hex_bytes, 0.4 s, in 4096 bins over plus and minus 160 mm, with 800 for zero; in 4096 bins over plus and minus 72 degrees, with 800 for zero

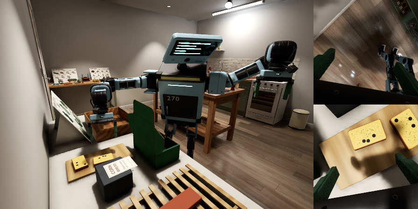R -267 390 670, 15 91 -39, -94 1 -34, 106. L 547 170 687, 0 100 0, -96 0 29, 110. Base. Camera 488, 0 30 95, 100 -1 0

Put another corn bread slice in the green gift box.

9F08AE9E1852804737086800800800800800800000800800800
